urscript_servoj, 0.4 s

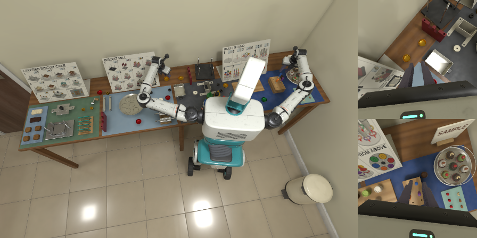R joints 103 46 -110 45 -78 74 8, 640 -493 949, 26 -4 -97, -17 -98 0, 32. L joints 103 80 -97 91 -81 75 -17, 505 456 964, 33 -18 -93, -47 -88 0, 26. Torso joints 332. Base. Camera -494 247 2175, 45 6 -89, 10 -100 -2
servoj([1.7956, 0.8007, -1.9223, 0.7927, -1.3639, 1.2878, 0.1413]) # right
rq_move(191) # right
servoj([1.7985, 1.3880, -1.6880, 1.5875, -1.4123, 1.3111, -0.3031]) # left
rq_move(204) # left
set_torso([0.332])
set_base([0.000, 0.000, 0.0000])

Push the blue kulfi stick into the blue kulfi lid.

servoj([1.7556, 0.8043, -1.9211, 0.8049, -1.3672, 1.2459, 0.1517]) # right
set_base([0.000, 0.000, 0.0003])
